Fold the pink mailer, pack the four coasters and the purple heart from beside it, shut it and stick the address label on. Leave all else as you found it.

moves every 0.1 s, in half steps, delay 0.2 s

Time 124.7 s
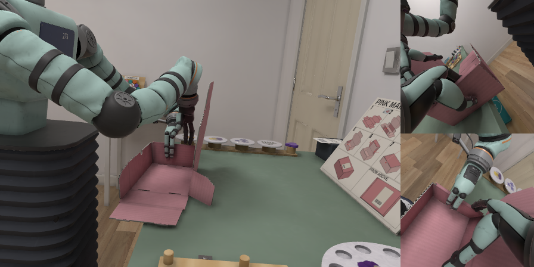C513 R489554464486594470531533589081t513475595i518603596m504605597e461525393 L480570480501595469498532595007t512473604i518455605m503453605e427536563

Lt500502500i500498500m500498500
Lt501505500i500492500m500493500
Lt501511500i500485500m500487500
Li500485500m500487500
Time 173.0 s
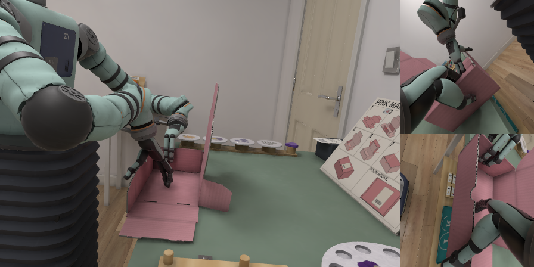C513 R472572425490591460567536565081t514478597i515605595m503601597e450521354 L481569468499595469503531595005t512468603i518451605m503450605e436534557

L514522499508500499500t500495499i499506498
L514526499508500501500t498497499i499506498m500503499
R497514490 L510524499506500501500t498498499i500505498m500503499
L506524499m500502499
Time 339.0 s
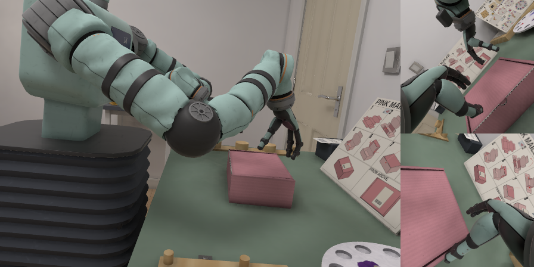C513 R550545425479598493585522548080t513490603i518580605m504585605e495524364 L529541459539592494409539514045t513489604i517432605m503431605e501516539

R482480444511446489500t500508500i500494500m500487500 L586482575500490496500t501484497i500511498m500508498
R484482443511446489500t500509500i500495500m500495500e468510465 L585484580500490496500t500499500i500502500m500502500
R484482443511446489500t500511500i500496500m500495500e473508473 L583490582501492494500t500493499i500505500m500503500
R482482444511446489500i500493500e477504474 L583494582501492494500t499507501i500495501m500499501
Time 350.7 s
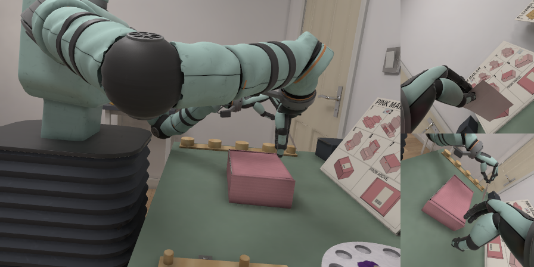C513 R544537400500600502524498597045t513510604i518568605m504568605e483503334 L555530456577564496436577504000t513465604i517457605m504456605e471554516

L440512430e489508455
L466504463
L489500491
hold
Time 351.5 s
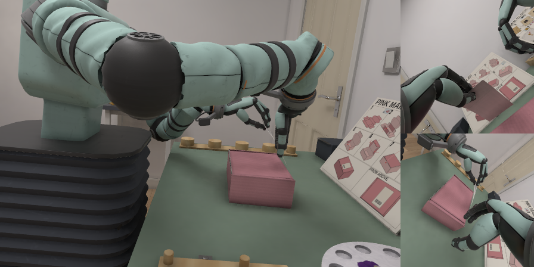C513 R544537401500600502524498597045t513510604i518568605m504568605e483503334 L544533442576564495436576505000t513465604i517457605m504456605e470554508

hold
R498496502
Lt503489496m499504498
hold
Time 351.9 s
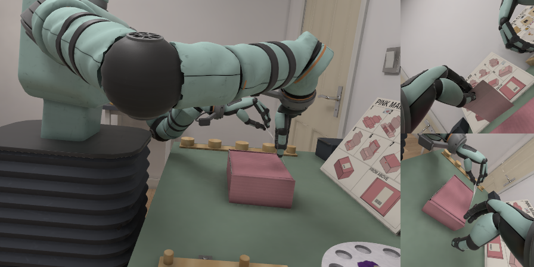C513 R544537400500600502524498597045t513510604i518568605m504568605e483503334 L544533442576564495436577505000t513465604i517457605m504456605e470554509

hold
Le528484517
Lm501502499e562462538
L498496502e579446542
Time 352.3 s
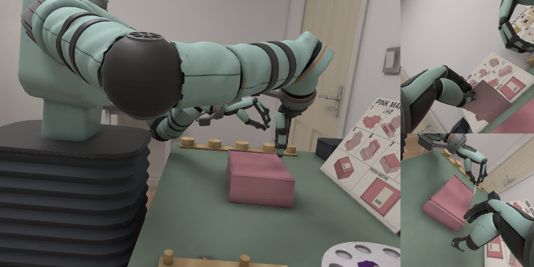C513 R544537400500600502524498597045t513510604i518568605m504568605e483503334 L544533442576564495436577505000t513465604i517457605m503456605e473553510

Le580438536
Le577432528
Lm500504498e573426521
Le550444513
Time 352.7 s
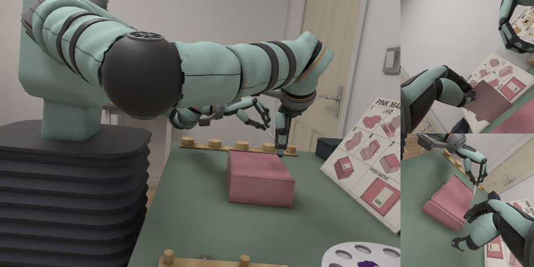C513 R544537400500600502524498597045t513510604i518568605m504568605e483503334 L544533442577564495436577504000t513465604i517457605m504456605e489540518

hold
hold
L496500502
L486510503
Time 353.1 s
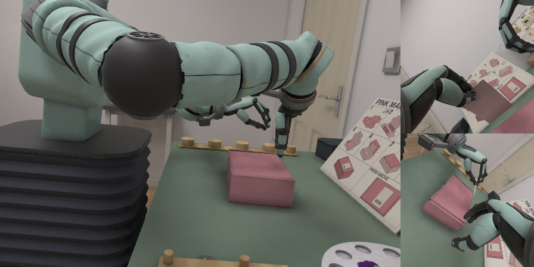C513 R544537400500600502524498597045t513510604i518568605m504568605e483503334 L544533442577564495436577505000t513465604i517457605m503456605e496533520

L474520503
L476522503
R499498508500498500500 L480524502e492508503
R504512534500494500500 L476530504e490510503
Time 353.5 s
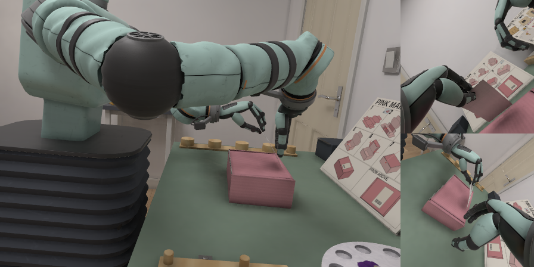C513 R544537400500600502524498597045t513510604i518568605m504568605e483503334 L540537442576564495436577505000t513465604i517457605m503456605e493536520

R509526563500490498500 L470538505
R510532577500488498500 L472544505500500502500
R508530580500486498500 L474546505500500504500
R504528578500488498500 L478544504501500506500
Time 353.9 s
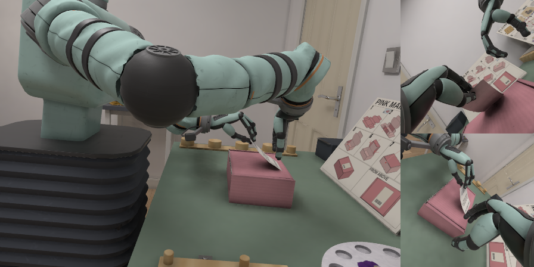C513 R546544414500600502516498599045t513510604i518568605m504568605e489507341 L534547443576565495435576505000t513465604i517457605m503456605e489540521

R502524580500492498500 L482536502e490508501
R498520581 L490520501500500502500
R494518581500498500500 L496504500498500502500
R489528571
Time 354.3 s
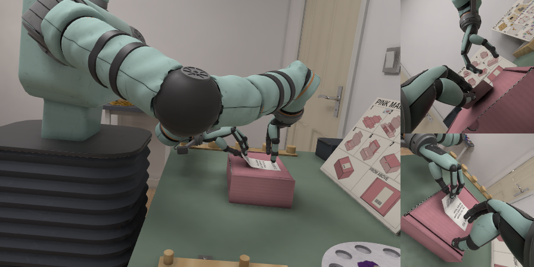C513 R547549429501600501511499599045t513510604i518568605m504568605e496512353 L532554443574567495434575505000t513465604i517457605m503456605e486543521

R486538560
R487532533502500498500
R493520511
R496514500
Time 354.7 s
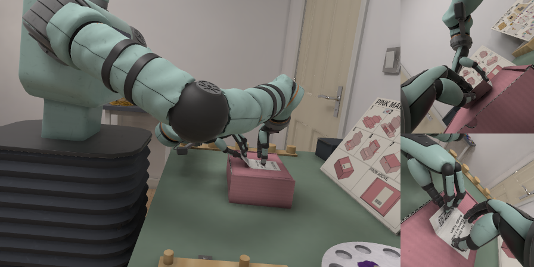C513 R544557442501600502510498599045t513510604i518568605m504568605e498517362 L532554443574567495433574504000t513465604i517457605m503456605e486543521

R498510498
Lt502489496m500502499
Rt499501500
hold
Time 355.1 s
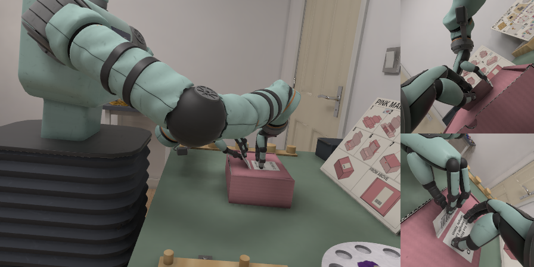C513 R544558442501600501510498599045t514510604i518568605m504568605e498518362 L532555443574567495433574504000t513466604i517457605m503457605e486543521

Rt498501500
Lt501491497i500506498
Lt500497499i500502499m500501500
Rt498501501 Lt500501500i500499500m500499500
Rm500501501 Lt500501500m500498500
Lt500502500i500498500m500497500
R500508500t497501500 Lt500502500i500497500m500497500
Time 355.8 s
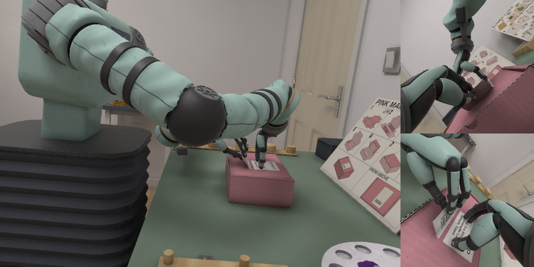C513 R544558442501600501511499599045t513510605i518568605m504568605e498518362 L532554443574567495433574504000t513468604i518456605m503456605e486543521

Lt500505500i500492500m500493500
Rt497502500 Lt500508499i500492500m500493500
Rm500501500 Lt500508499i500493500
Lt500507499
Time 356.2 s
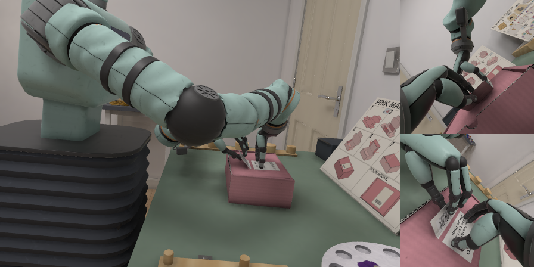C513 R544558442501600501511499599045t513510605i518568605m504568605e498518362 L531554443574567495433574504008t513471605i518452605m503451605e486543521

Lt500504500
hold
Rt496503500m499501500
Lt500499500
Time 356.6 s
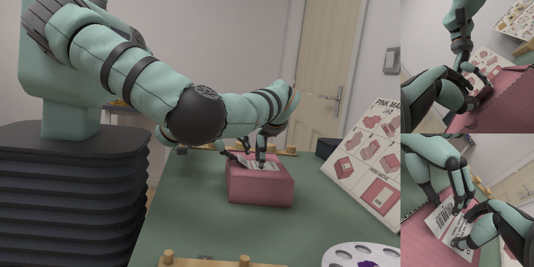C513 R544558442501600501511499599045t514510605i518568605m504568605e498517362 L532554443574567495433574504020t513479604i518447605m503447605e486543521

Rt496503499
L498498502500500502500t500503500i500495500m500495500
L494496503501500510500
L486492501502500518500t499504500
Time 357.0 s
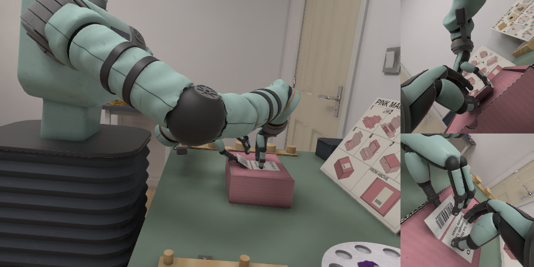C513 R544558442501600501511499599046t513510604i518568605m503569605e498518362 L531554443574568495433574504021t513479604i518446605m503446605e486543521

L476490503503500524500
Rt496504500m501500500 L472490505503500526500t499499500
Rt496504500 L473490513503500526500t500498500e484512500
Rt496504500 L479484526503502526500t500497500e487508513
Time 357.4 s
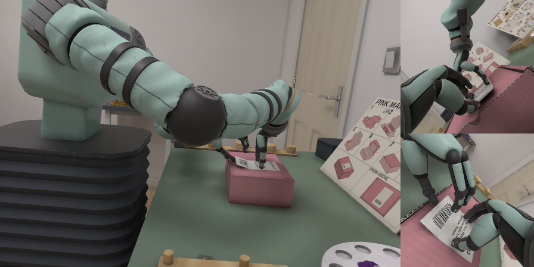C513 R544558442501600501511498599046t513510604i518568605m503569605e498518362 L527553443561579496421561506029t512483604i518442605m503442605e483545521

L490480559502510522500e497488563
L503476588501520514500e510454614
Rm500499501 L513476601501524510500e513420641
R500504500 L517478605503524508500e504394648
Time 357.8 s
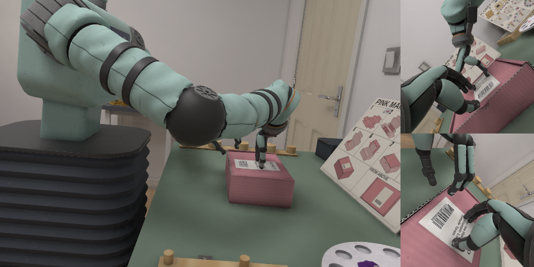C513 R544558442501600501511499599045t513511604i518568605m504569605e498518362 L523551453548587494413549511026t513480604i518442605m503442605e482542534

R502494498t496504500 L523482604503524506500
R506482497 L527486602500526504500
R518474498t501500500 L529486600500526502500
R528476497t503498500 L529486600500526500500
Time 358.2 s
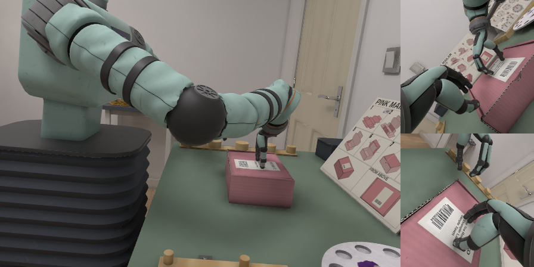C513 R545557442501600501510498599042t509513604i518568605m504568606e498517362 L527547475542590486415544528026t512480604i518442605m503442605e478516565

R530488495t503497500m500500499 L531488601500524500500e436380563
R526500495t502498500 L530490595500524500500
R514502497 L518492558
L506496519500504500500
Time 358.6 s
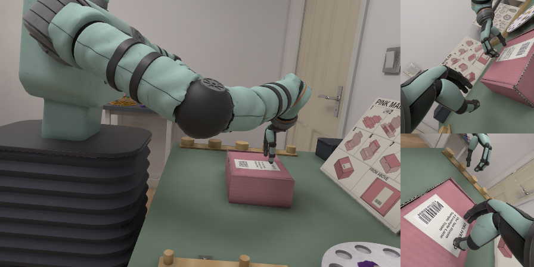C513 R551554442501600502510498599044t512511604i518568605m504568605e501515365 L534545497538590479422544544026t512480604i518442605m503442605e464491580

hold
hold
R498498498 L498496498
hold
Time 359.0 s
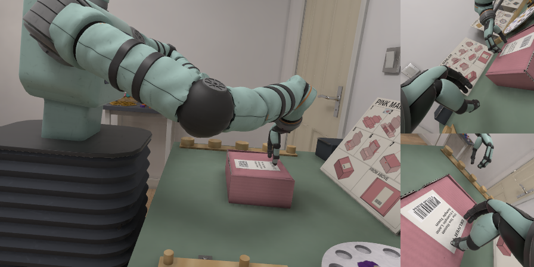C513 R552555442501600502510498599044t512511604i518568605m504568605e501515366 L535545502537590477424544548026t512480604i518442605m503442605e463489581

L498496498
L498496496
hold
hold
hold
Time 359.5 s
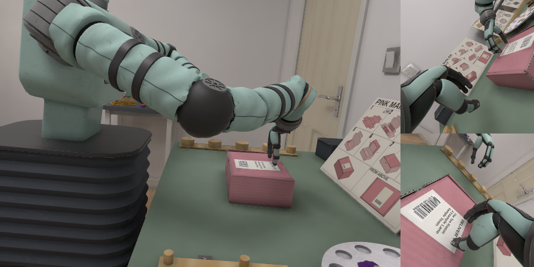C513 R552555442501600502510498599044t512511604i518568605m504568605e501515366 L535544502537590477424544548026t512480604i518442605m503442605e463489580

R496504500500498500500
R496512500500496500500
R496516500 L498498498
R498514500
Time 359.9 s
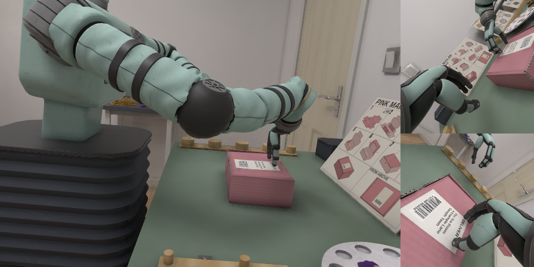C513 R552556442501600502509498600044t512511604i518568605m504568605e501516366 L535544502537590477424544548026t512480604i518442605m503442605e463489580

R498506498
R496502496
R494486497
R484470500t502499500
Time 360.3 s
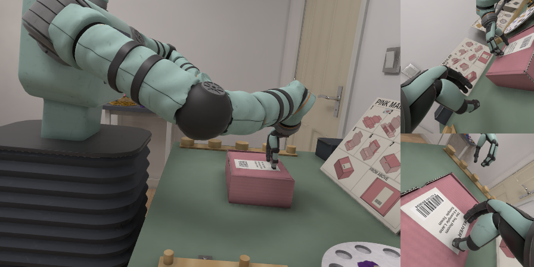C513 R552558442501600501508499600044t511511604i518568605m504568605e501516367 L535544502537590477424544547026t512480604i518442605m503442605e463489580

R456468501
R428478502
R416494503
R418508503
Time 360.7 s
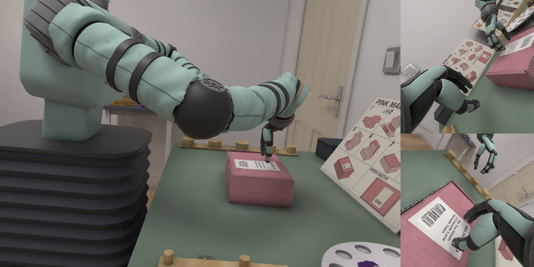C513 R543553442501600502509498600045t513510604i518568605m504568605e499515361 L535544501537590477424544548026t512480604i518442605m503442605e463489580

R444520502t499500500
R472524501
R490522499
R496516498
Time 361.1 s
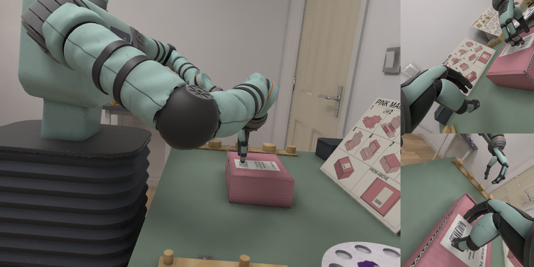C513 R531556443501600502509498600045t513510604i518568605m504568605e494518356 L535544501537590477424544548026t512480604i518442605m503442605e463489580

hold
hold
Rt501501501
hold
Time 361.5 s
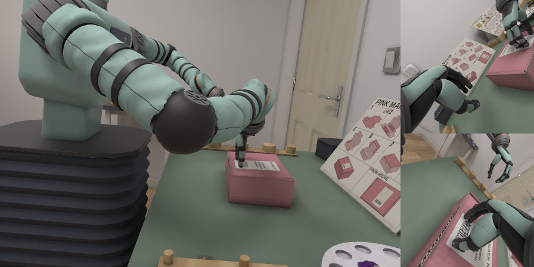C513 R531558443501600502509498600045t512510604i518568605m504568605e494519356 L535544501537590477424544548026t512480604i518442605m503442605e463489580

hold
R499462488t501495500i500505500m500506500 Lt500506500i500494500m500493500
R499424472t502494500 Lt500512500i500488500m500488500
R500426446502502500500t500495500 Lt500516500i500484500m501484500
R502446419500504500500t500498500i500502500 Lt500513500
R502464403500506500500
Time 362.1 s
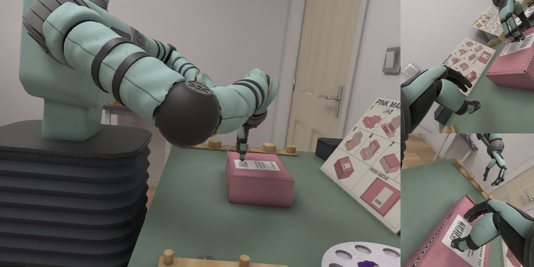C513 R531548439501600502509498600053t513506605i518572605m504573605e494512350 L535544502537590477424544548041t512487604i518434605m503434605e463489580

R501476397500510502500 Lm500497500
R503482397500510502500
R503486397500510500500
R501488397498510500500
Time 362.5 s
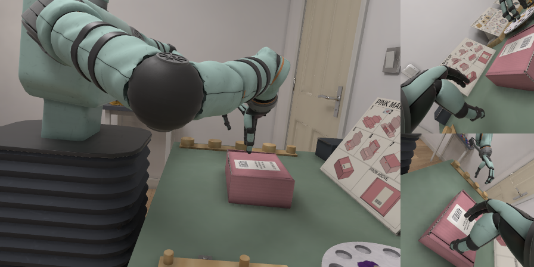C513 R532542418501600502515498599055t513505605i518573605m504573605e484505336 L535544501537590477424544548060t512497604i518425605m504425605e463489580

R500488403498510500500e450482461
R500490440
hold
hold
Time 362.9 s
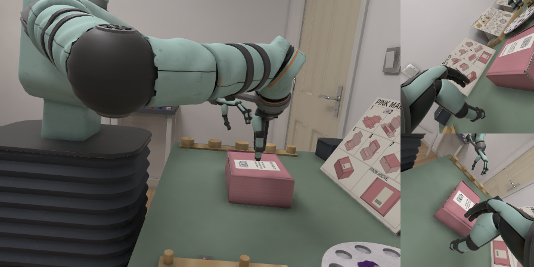C513 R533539396502600502522498598055t513505605i518573605m504573605e473502327 L535544501537590477424544548061t512497604i518425605m504424605e463489580

R500498502
hold
hold
hold
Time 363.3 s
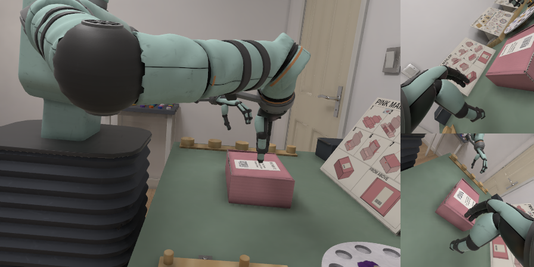C513 R533539396501600502522498598055t513505605i518573605m504573605e473501327 L535544501537590477424543548061t512497604i518425605m504424605e463489580

hold
hold
hold
hold
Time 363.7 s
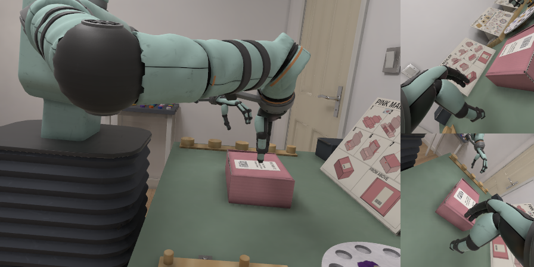C513 R533539396501600502522498598055t513505605i518573605m504573605e473501327 L535544501537590477424543548061t512497604i518425605m504424605e463489580

hold
hold
hold
hold
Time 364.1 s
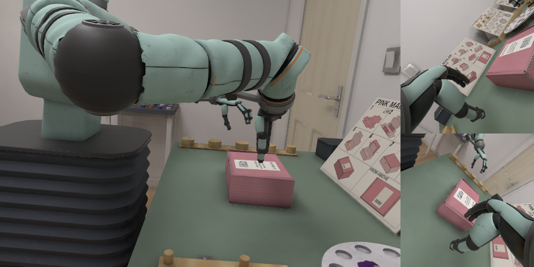C513 R533539396501600502522498598055t513505605i518573605m504573605e473501327 L535544501537590477424544548061t512497604i518425605m504424605e463489580

done
